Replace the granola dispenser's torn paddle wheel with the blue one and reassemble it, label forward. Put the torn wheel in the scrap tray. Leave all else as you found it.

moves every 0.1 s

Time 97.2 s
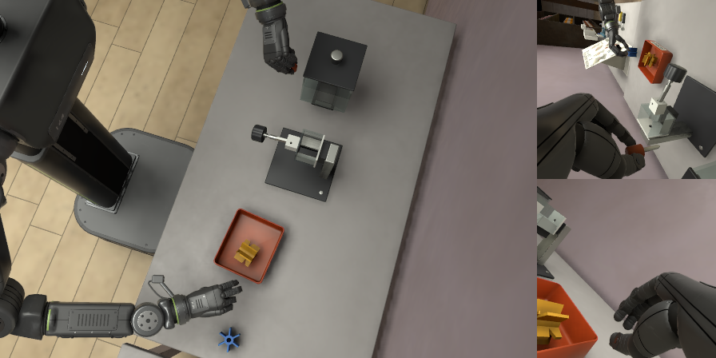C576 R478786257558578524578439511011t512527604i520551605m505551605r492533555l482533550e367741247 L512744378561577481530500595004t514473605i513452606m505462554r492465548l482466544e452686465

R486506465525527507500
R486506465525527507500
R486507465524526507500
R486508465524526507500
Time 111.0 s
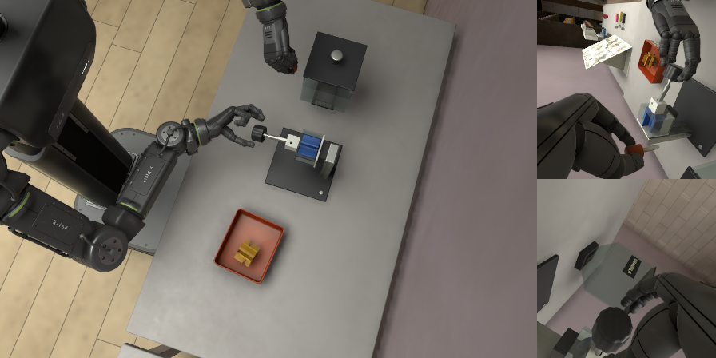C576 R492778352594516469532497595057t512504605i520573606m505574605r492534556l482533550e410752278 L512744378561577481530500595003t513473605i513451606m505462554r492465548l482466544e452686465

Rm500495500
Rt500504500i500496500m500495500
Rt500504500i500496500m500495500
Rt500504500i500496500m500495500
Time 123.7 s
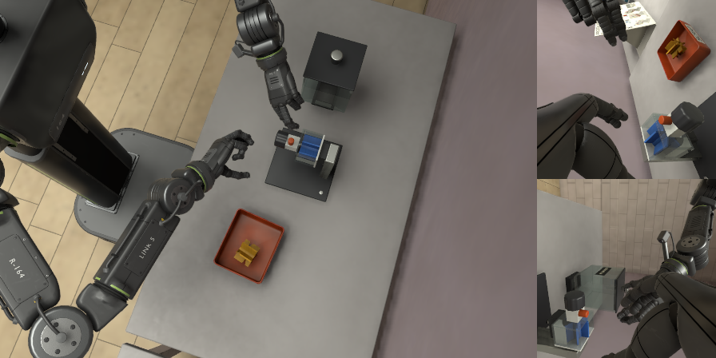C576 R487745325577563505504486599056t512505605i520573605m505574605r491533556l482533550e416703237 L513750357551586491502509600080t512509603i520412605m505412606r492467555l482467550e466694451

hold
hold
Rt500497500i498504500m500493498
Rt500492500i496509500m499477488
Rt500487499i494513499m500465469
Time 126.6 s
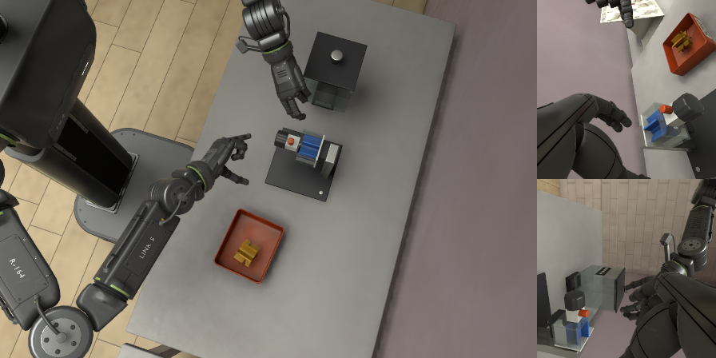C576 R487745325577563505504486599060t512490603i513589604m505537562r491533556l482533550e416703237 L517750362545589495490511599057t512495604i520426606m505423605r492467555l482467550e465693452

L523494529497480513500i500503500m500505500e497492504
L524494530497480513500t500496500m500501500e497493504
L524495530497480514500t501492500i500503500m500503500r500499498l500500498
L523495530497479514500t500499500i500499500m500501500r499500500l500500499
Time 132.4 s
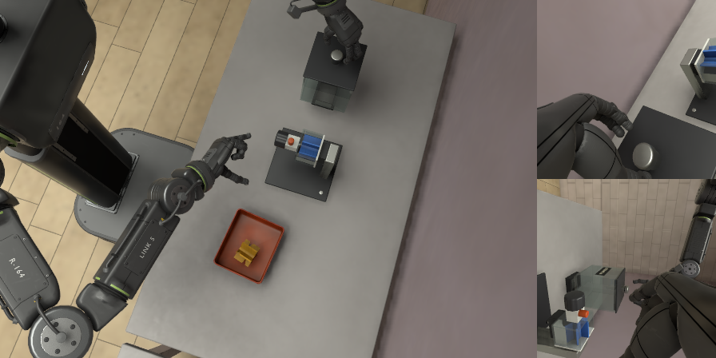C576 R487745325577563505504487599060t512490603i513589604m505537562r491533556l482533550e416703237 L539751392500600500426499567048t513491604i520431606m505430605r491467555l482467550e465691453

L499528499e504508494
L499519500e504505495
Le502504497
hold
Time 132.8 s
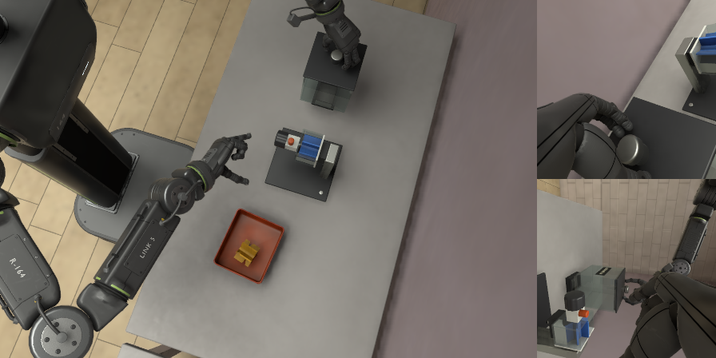C576 R487745325577563505504487599060t512490603i513589604m505537562r491533556l482533550e416703237 L539757392500600501426500567048t513491604i520431606m505430605r491467555l482467550e466692452

Lt500497500i500502500m500503500
Lt500495500i500504500m500505500
Lt500495500i500505500
Lt500495500i500505500m500505500
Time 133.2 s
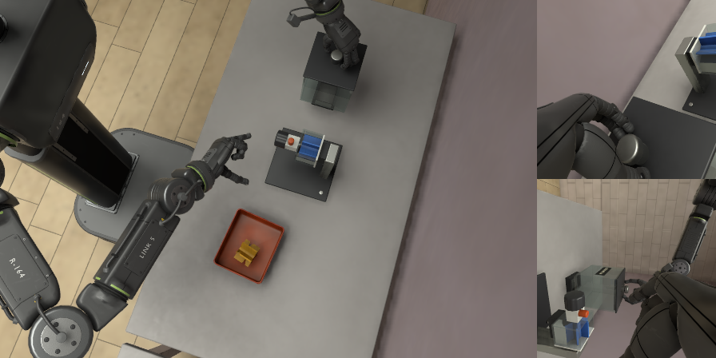C576 R487745325577563505504487599060t512490603i513589604m505537562r491533556l482533550e416703237 L539757392500600501425500567039t513487604i520435606m505435605r491467555l482467550e466692452

Lt500496500i500506500m500505500
Lt500496500i500506500m500505500
Lt500496500i500506500m500505500
Lt500496500i500506500m500505500
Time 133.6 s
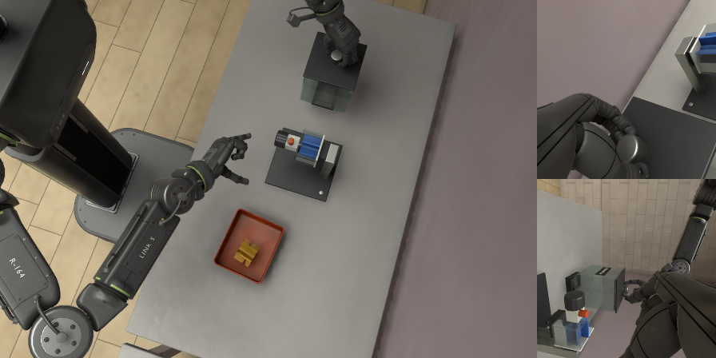C576 R487745325577563505504487599060t512490603i513589604m505537562r491533556l482533550e416703237 L539757392500600501426500567028t513482604i520442606m505441605r491467555l482467550e466692452

Lt500496500i500506500m500505500
Lt500496500i500506500m500505500
Lt500501500i500501499m500505500
Lt500496499i500503499m500501499
Lt500490497i499505498m500502498r500499498l500500498
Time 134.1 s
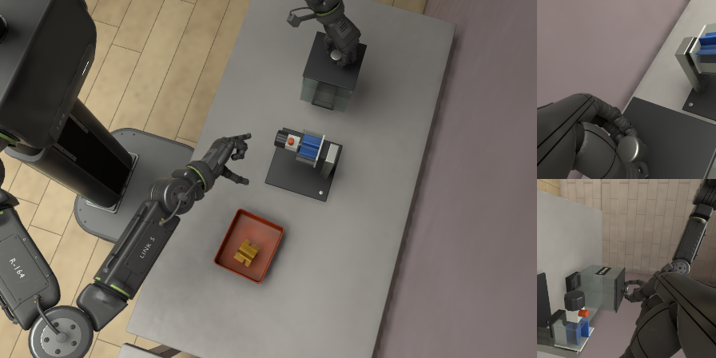C576 R487745325577563505504487599060t512490603i513589604m505537562r491533556l482533550e416703237 L539757392500600501426499567024t513481605i520445605m505445605r491467555l482467550e466692452

Lt501485496i499507498m500503498r500500497l501500498
Lt501487497m500505498
Lr500500498l501499498
L498498499t501489498r500500498l501500498
Lr500500498
Lr500500498l500500498
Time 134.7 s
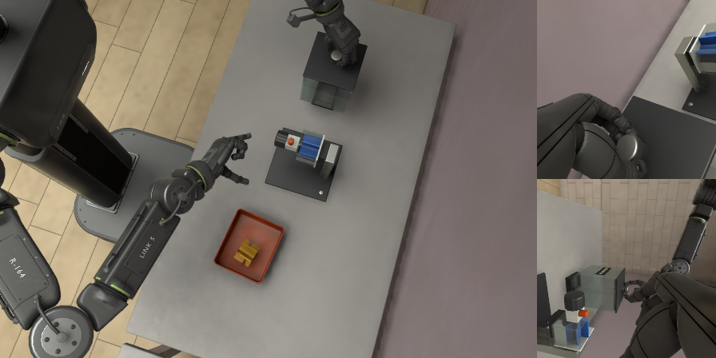C576 R487745325577563505504487599060t512490603i513589604m505537562r491533556l482533550e416703237 L539757392500600501426499567021t513479604i520446605m505444605r492466551l483467546e466692452

hold
Lr500500498l500500498
hold
Lr500499498l500499498
L498497499
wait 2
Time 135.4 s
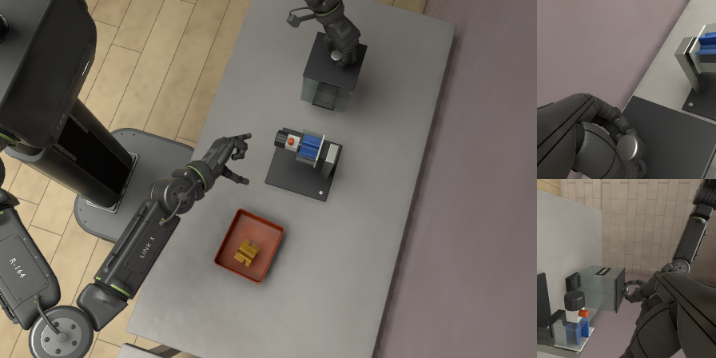C576 R487745325577563505504487599060t512490603i513589604m505537562r491533556l482533550e416703237 L539757392500600501426499567021t513479604i520446605m505444605r492466548l482466543e466692452

L499498499t502489497r500499499l500499499
L499498499
hold
hold
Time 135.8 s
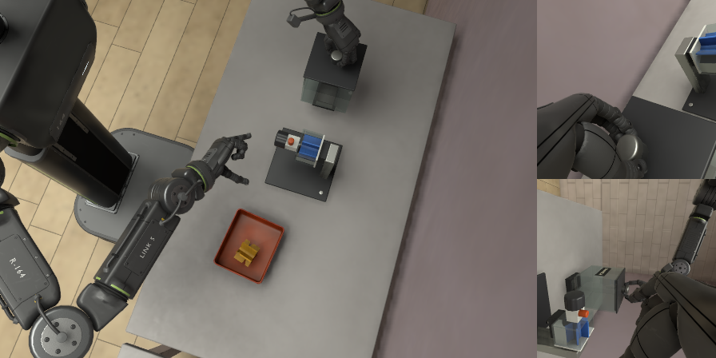C576 R487745325577563505504487599060t512490603i513589604m505537562r491533556l482533550e416703237 L539757392500600501425499567021t513479604i520446605m505445605r492465547l482465543e466692452

hold
hold
hold
R501501499505501503500t501502501i500497501 L498497499
R504502498510503507500 L498496499
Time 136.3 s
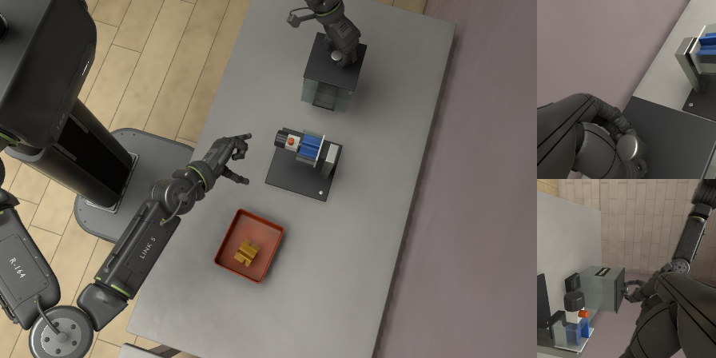C576 R488745325576564507505484599059t512491603i513587604m505537562r491533556l482533550e416703237 L539757392500600501426499567021t513479604i520446605m505445605r492465547l482465542e466692452

R508504497517506513500 L498492499
R511505497522509517500t500501501 L499488499
R513507496526510519500 L499481499
R513507496528511520500 L499472499
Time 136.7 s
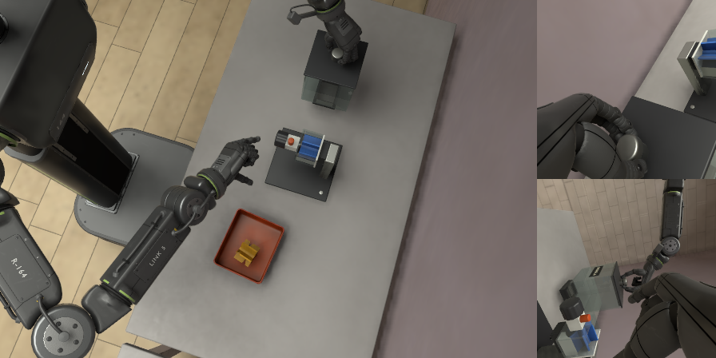C576 R491748324564575517519463591057t513492604i513586605m505537562r491533556l482533550e416705238 L539753392500600501425500567021t513479604i520446605m505445605r492465547l482465542e466692452

R514508495529511520500 L498463499
R514508495528511521500 L498454499
R514508495528511521500 L498447498
R514508494528511520500 L498442496
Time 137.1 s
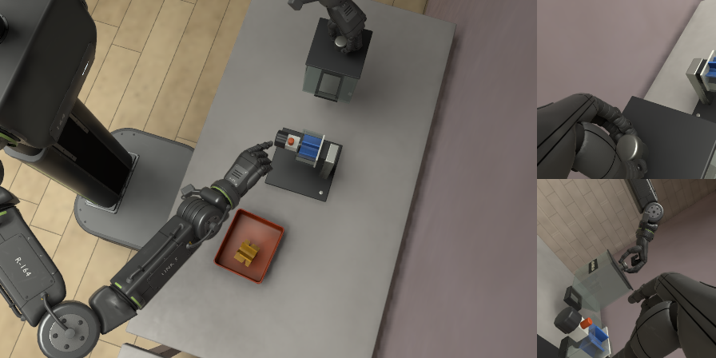C576 R496751324548581535541444572057t513492604i513586605m505537562r491533556l482533550e417708239 L539739391500600501425500567021t513479604i520446605m505445605r492465547l482465542e464688454

R514509494528511520500 L496441491e502481497
R514509494528511520500 L495441486e504479494
R513509495528511521500 L492445479
R513510495528511521500 L490450471
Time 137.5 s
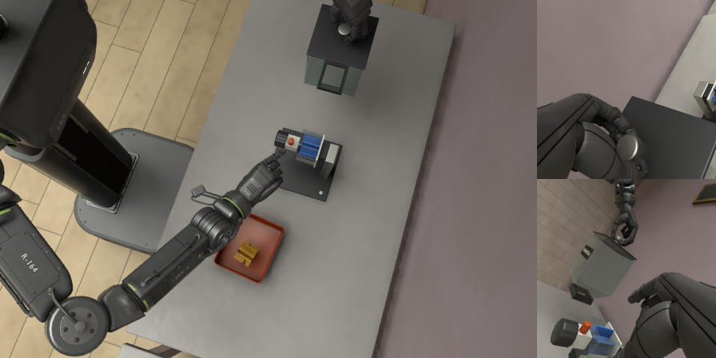C576 R500754323534576555563438547057t513492604i513586605m505537562r491533556l482533550e419709241 L538721387500600500426500567021t513479604i520446605m505445605r492465547l482465542e465682453

R513510495528511521500 L487459463
R513510494528511520500 L485466456
R513510495528512520500 L483475450t500489498r499499500
R513510495528512520500 L482482447e517486472
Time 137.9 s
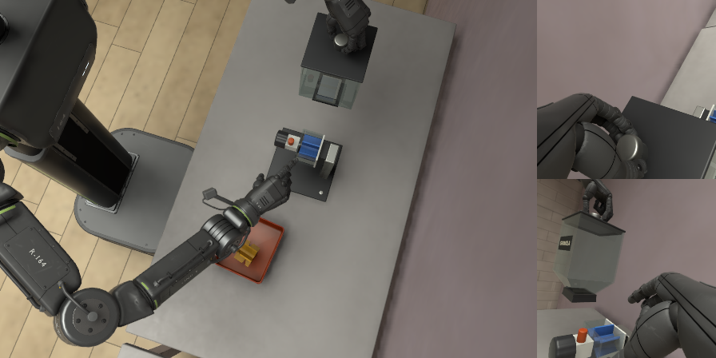C576 R505757322526563574581445519057t513492604i513586605m505537562r491533556l482533550e422710244 L534710373500600501426499567021t513479604i520446605m505445605r491464547l482465542e469677447

R513511496528511521500 L481488445e517487470
R513511496528511521500 L481493446e516488469
R513511497528511521500 L482497449
R513512498528511521500 L484499453499500500500
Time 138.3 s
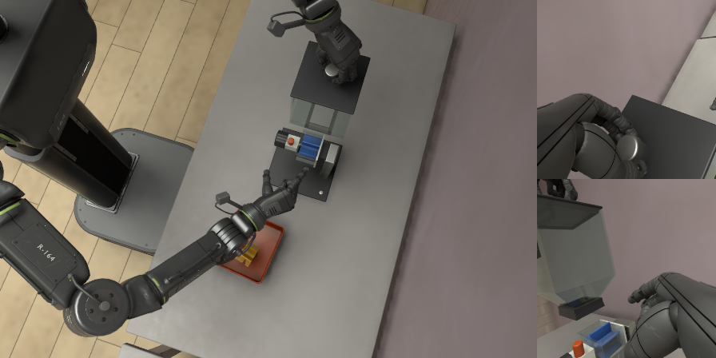C576 R510760321523542588593464493057t513492604i513586605m505537562r491533556l482533550e425714248 L529709355500600501426499567021t513479605i520446605m505445605r491464547l482465542e474673437

R514512502528511520500 L485501459
R515511505527511520500 L487503465
R516510511524510518500 L489505472
R517507517520508515500 L491505479
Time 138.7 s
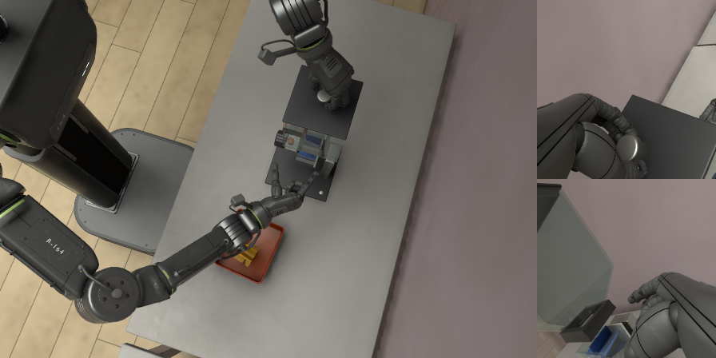C576 R515763323526521594597491476057t513492604i513586605m505537562r491533556l482533550e427719253 L525710344500600500425499567021t513479605i520446605m505445605r491464547l482465542e478672429

R517505523513506510500 L494504486
R516502527508504506500e515509526 L496503491
R513501525 L497502495
R509499521t500504500i500496500
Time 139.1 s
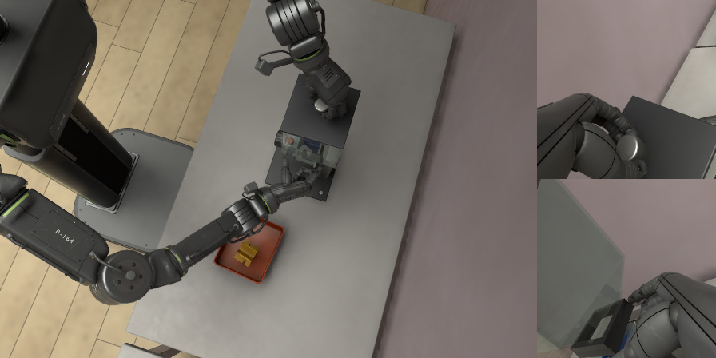C576 R521764331528514595596500471056t513492604i513586605m505537562r491533556l482533550e432722261 L524712341500600500425500567021t513479605i520446605m505445605r491464547l482465542e479673427

R505499513t500506500i500494500
Rt500506500i500494500
Rt500505500i500494500
Rt500506500i500493500 Lt502488497m500504499
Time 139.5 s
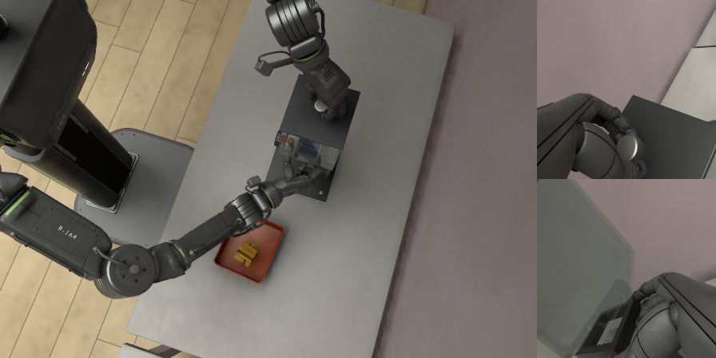C576 R522764334529514595596500471045t513500604i513578605m505537562r491533556l482533550e433723264 L524712341500600500425500567021t512479605i520446605m505445605r491464547l482465542e479673426

Rt500506500i500494500
Rt500506500i500494500
Rt500502500i500497500
Rt500507501i500492501m500500499r500501499
Rt500511500i500488500m500500497r500500497l500500498
Rt500513500i500486500
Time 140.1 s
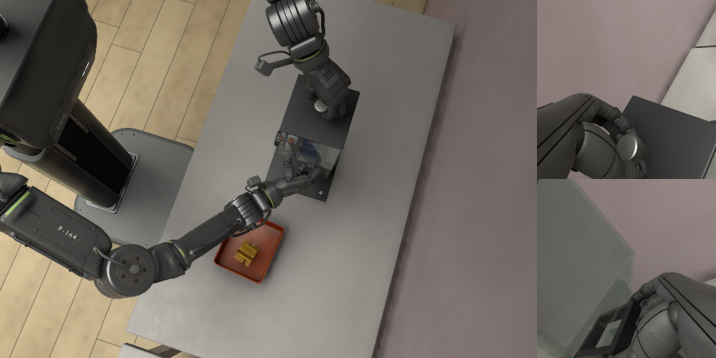C576 R522764334529514595596500471040t513503605i513574605m505537561r491534555l482533549e433723264 L524712341500600500425500567021t513479604i520446605m505444605r491464547l482465542e479673427

Rt501513500m500500497
Rm500500497r500500498l501500498
Rr500500498
Rm501500497r500500498l501500498
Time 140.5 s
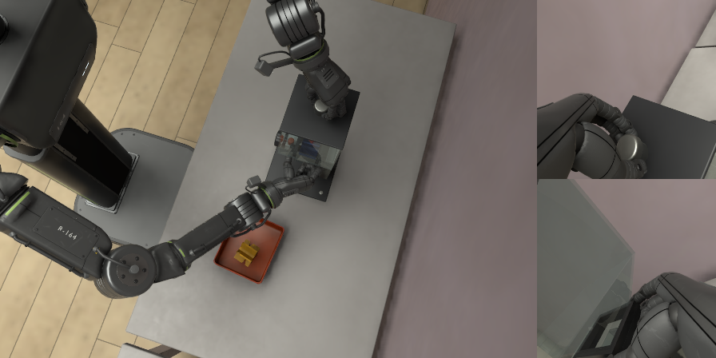C576 R522764334529514595596500471039t513503605i512573605m505537557r492533552l483533546e433723264 L524712341500600500425500567021t513479604i520446605m505444605r491464547l482465542e479673427

hold
Rt500513500m500500498r500500498l500500498
Rm500500498r500500498
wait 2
Ri502488500m500501498r500501499l500501499
L498499500
hold
R498498501 L498500501
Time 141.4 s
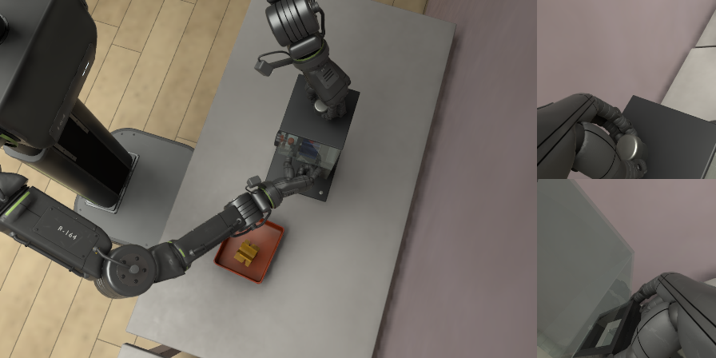C576 R522764334529514595596500471040t512504605i513573606m505538552r492534549l482534544e433723264 L524712341500600500425500567021t513479604i520446605m505444605r491464547l482465542e479673427

Ri501487499r500501499l500501499
hold
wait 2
R499498501
R499499502r500501499
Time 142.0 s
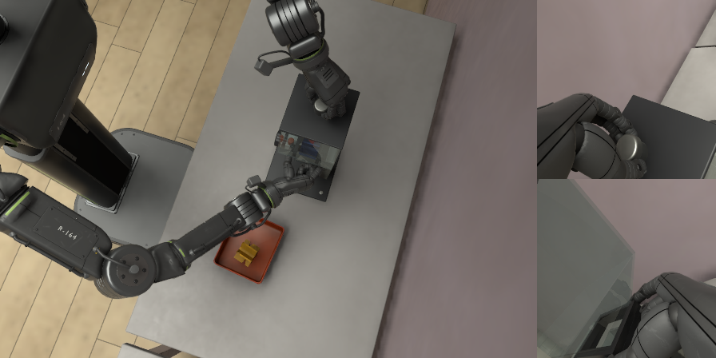C576 R522764334529514595596500471040t512503605i513573605m505538552r492535548l482535543e433723264 L524712341500600500425500567021t513479604i520446605m505445605r491464547l482465542e479673427

R500500503 L498501500500499500500
R500502503500499500500 L498502500
R500503503 L497504500
R499503503 L497504500
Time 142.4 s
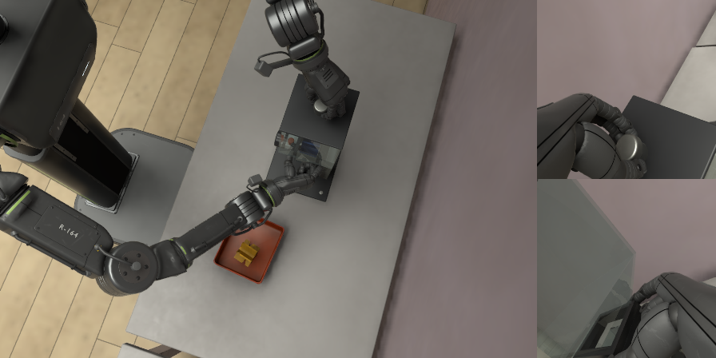C576 R522765335528514595596501472040t512503605i513573605m505538552r492536547l482535543e434723265 L524713341500600500425500566021t513479604i520446605m505445605r491464547l482465542e479673427

R499503502 L498504500
R498503501 L498504500
R498503500t503513500 L498503500
R498502500 L498503500
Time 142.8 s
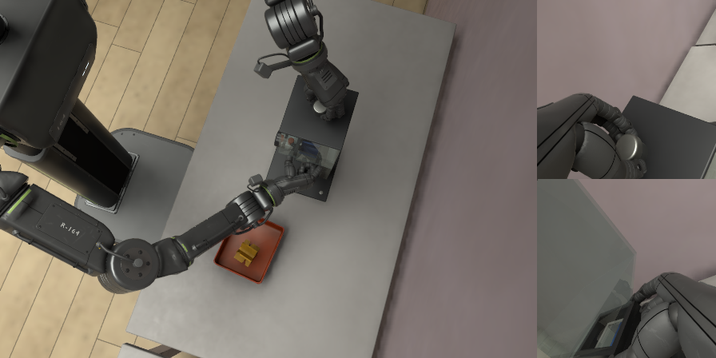C576 R522767335528514595596501472040t511504605i513573605m505538552r492536547l482535543e434724266 L524714341499600500425499566020t513479604i520446605m505445605r491464547l482465542e479674427

R499501500
hold
hold
R498499500
hold
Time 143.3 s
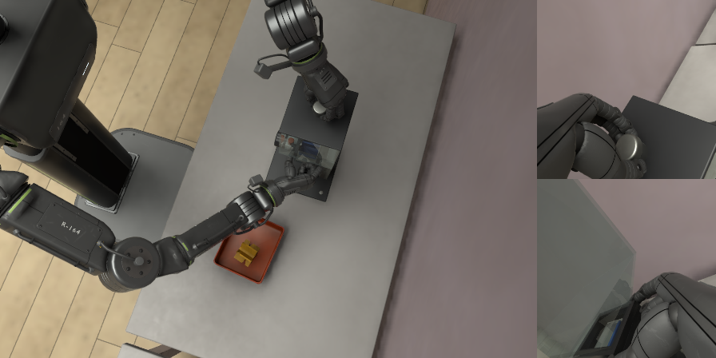C576 R522767335528514595596500472040t512503605i513573605m505538552r492536547l482535543e434724267 L524715341499600500425499566020t513478604i520446605m505445605r491464547l482465542e479674427

hold
Rt501506500i500494500 L498502500
Rt499500500i500501500 L498504500
Rt500499500 L498506500
R498498498t501498500i501501500 L498507500t502492498i499505499e501499497
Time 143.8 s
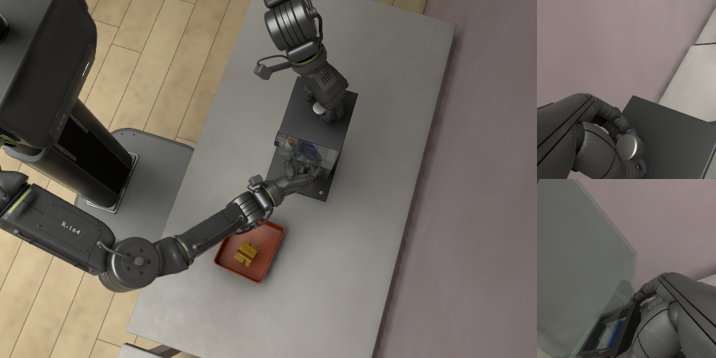C576 R522767335528514595596501472042t510502604i512575605m505538552r492536547l482535543e434724267 L524716341500600500425500566020t513478604i520446605m505445605r491464547l482465542e479675427

R494498489i501502500 Lt501497500i500502500m500501500e500498499
R489498478500501500500t501498500i500503500 Lt500501500i500499500m500499500
R481497469500504500500t501492500i500510500m500499504r500500502l500499503 Lt500502500i500499500m500498500
R474494464500509500500t501489499i500513499m500498506r500499503e468506465 Lt500502500i500498500m500498500
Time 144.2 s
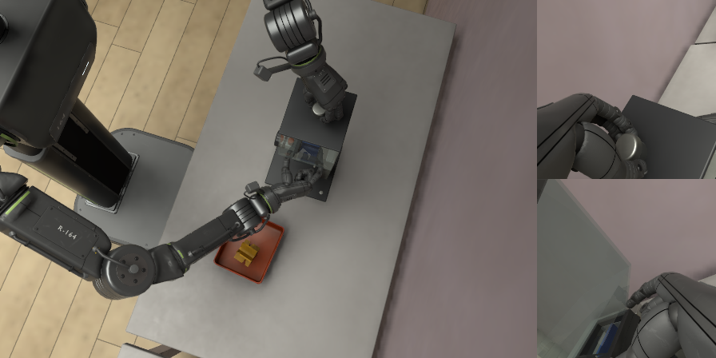C576 R520767330529514595596501470048t511498605i512580605m505538553r492536547l482535543e431724262 L524717341500600500425500566023t513480604i520444606m505444605r491464547l482465542e479674427

R466490463500514500500m500498506r500498506l501498505e455512461 Lt500503500i500497500m500497500
R462487466500517499500m500500505r500499505l500500503e453511463 Lt500505500i500493500m500494500r500501501l500500501
R469489476500514499500m500501504r500500503e465507475 Lt500510500i500488500m500489500r500500503
Rr500500502l500500501 Lm500490500r500502505l500501503
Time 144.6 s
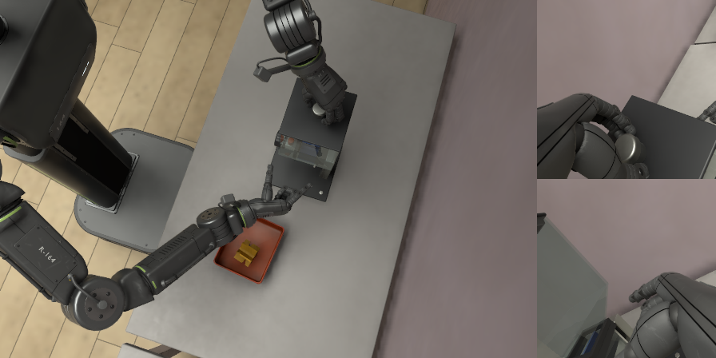C576 R510764318544514589589500455060t512490603i513588604m505536560r492534553l482534548e417727250 L524717341500600500425500566035t513485604i520437606m505437605r491464548l481465543e479674427

Rm500500502r500500502l500500501 Lr500501503l501502505
Lr501502504
Rl500500501 Ll500500502
Rl501499502 Ll500500501
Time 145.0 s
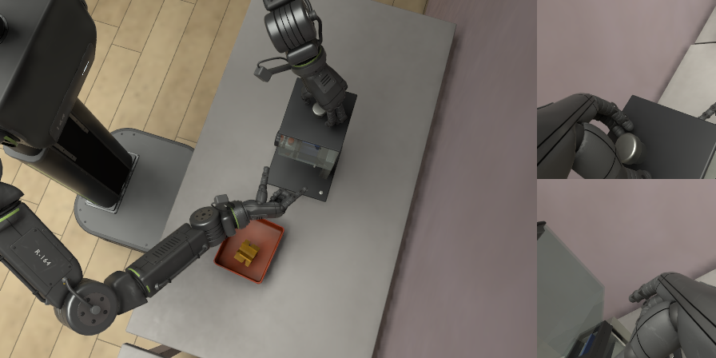C576 R509764317547514587588500453060t512490603i513588604m505536562r492534555l482534549e416727249 L524718341499600500425499566047t513491604i520431606m505431605r492466553l482467548e479674427

Rr500500501 L498491501t500504500i500495500m500495500r500500502l500500501
L498478501t500510500i500490500m500490500l501501502
Ri500501500 L493470507t500515500i500485500m500485500
L485469518t500516499i499486499m500484500
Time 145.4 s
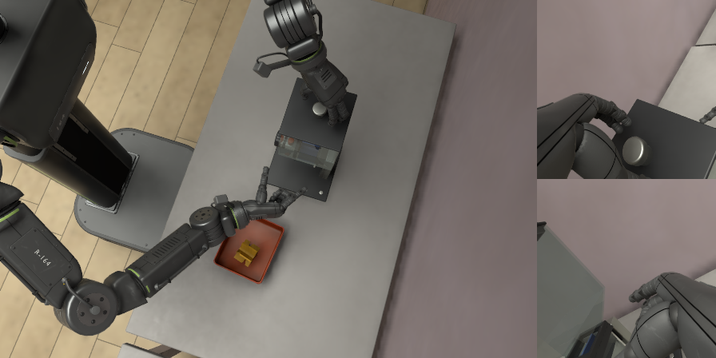C576 R509763317547514587588500453060t512489603i513588604m505536562r492534556l482533550e416727249 L523713342500600500425500566065t513500605i520421606m505422605r492467555l482467549e479672428

L475475530
L468483539i500495499
L464489544i500497499
L462493546
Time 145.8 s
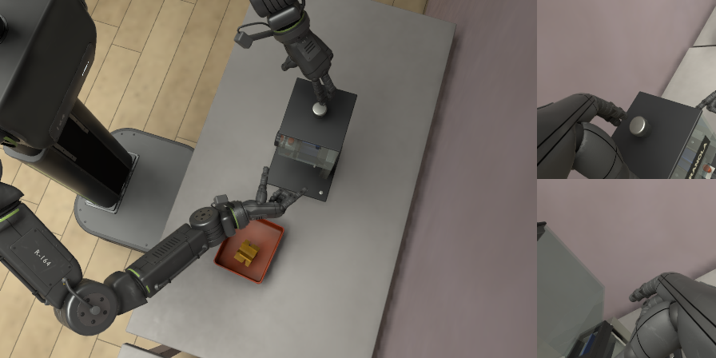C576 R509763317547514587588500453061t512489603i513589604m505536562r492534556l482533550e416727249 L515706352500600500425500566080t513510603i520411604m506411605r492467555l482468550e473671439

L468495538
L479497524
hold
hold
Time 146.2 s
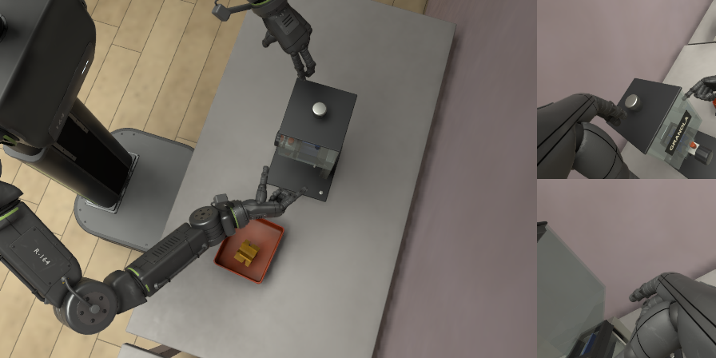C576 R509763318547514587588500453061t512489603i513589604m505536562r492534556l482533550e416727249 L507705362500600500425500566080t513510603i520411604m506411605r492467555l482468550e467672449

hold
hold
hold
hold
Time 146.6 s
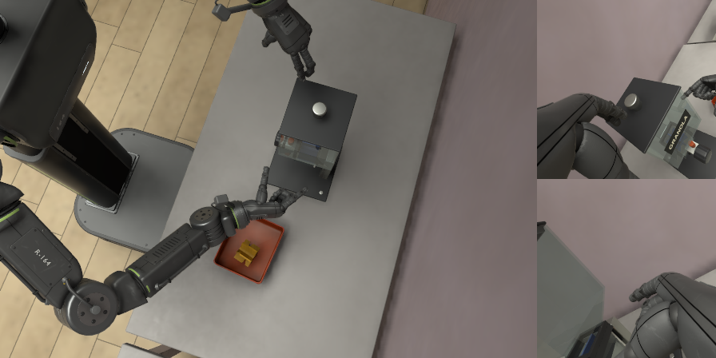C576 R509763317547514587588500453061t512489603i513589604m505536562r492534556l482533550e416727249 L507705362500600500425500566080t513510603i520411604m506411605r492467555l482468550e467672449

hold
hold
hold
hold
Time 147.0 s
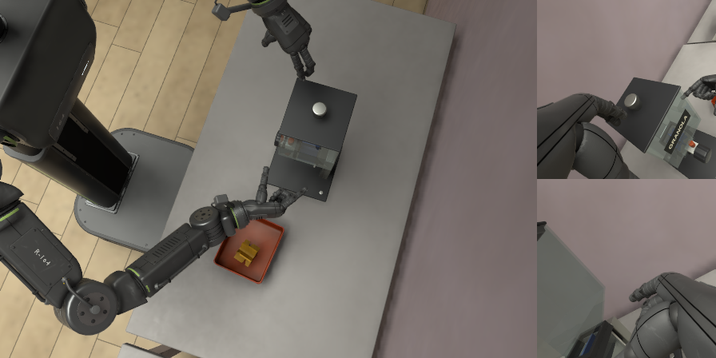C576 R509763317547514587588500453061t512489603i513589604m505536562r492534556l482533550e416727249 L507705362500600500425500566080t513510603i520411604m506411605r492467555l482468550e467672449

hold
hold
hold
hold
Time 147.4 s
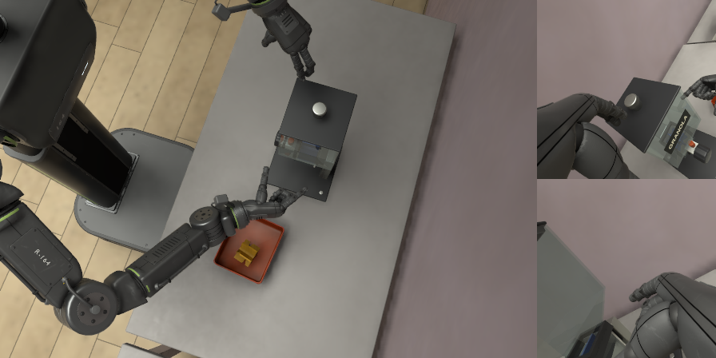C576 R509763317547514587588500453061t512489603i513589604m505536562r492534556l482533550e416727249 L507705362500600500425500566080t513510603i520411604m506411605r492467555l482468550e467672449

done
